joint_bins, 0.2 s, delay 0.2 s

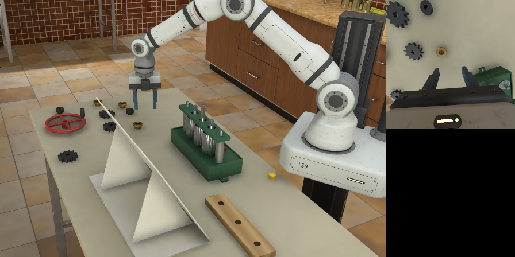R joints 84 49 77 0 55 -122, 130 -643 108, 0 1 -100, -62 79 1, 56. Torso joints 510. Base. Camera 1325 170 776, -79 -40 -47, -47 88 4

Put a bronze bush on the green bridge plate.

129 136 117 128 131 128 129 128 128 128 128
